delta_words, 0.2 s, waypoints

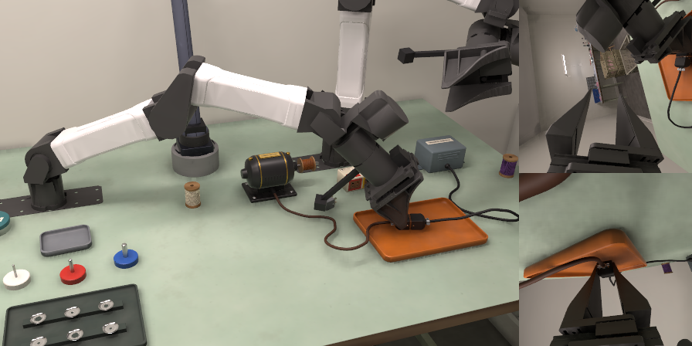R 253 584 847, 73 69 -6, 9 -1 100, 24. L 318 366 896, -33 26 -91, 33 93 15, 45. Camera 1403, 0 50 87, 100 0 0

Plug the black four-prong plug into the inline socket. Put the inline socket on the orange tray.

R right 6 near 1 tipright 2 close 5 L right 0 tipaway 0 close 1
